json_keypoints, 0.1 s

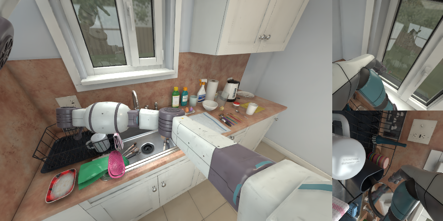R 841 21 199, 23 -88 -41, 92 33 -19, 119, tips 21 -18 150, 30 131 153, 6 137 151. L 894 -91 817, 50 -55 -67, -74 -67 1, 119, tips 21 14 152, 30 -130 154, 6 -130 154. Camera 158 -39 612, 76 -37 -54, -43 -90 0
{"right": {"points": [813.7, 126.9, 248.2, 777.1, -1.8, 212.0, 905.5, 44.2, 185.3], "thumb": [21.2, -17.9, 149.8], "index": [30.1, 130.7, 153.1], "middle": [5.6, 137.3, 150.6]}, "left": {"points": [834.6, -24.9, 898.2, 842.7, -137.4, 817.7, 945.4, -43.7, 816.9], "thumb": [21.4, 13.5, 151.9], "index": [29.9, -129.6, 153.6], "middle": [5.8, -130.1, 154.5]}}

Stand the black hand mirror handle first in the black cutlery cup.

{"right": {"points": [813.6, 126.8, 248.5, 777.0, -1.9, 212.2, 905.4, 44.1, 185.6], "thumb": [21.1, -19.4, 149.0], "index": [30.3, 135.9, 150.6], "middle": [5.6, 135.5, 151.6]}, "left": {"points": [834.3, -25.0, 898.5, 842.5, -137.6, 818.0, 945.1, -43.9, 817.3], "thumb": [21.3, 13.5, 151.9], "index": [29.9, -129.5, 153.6]}}
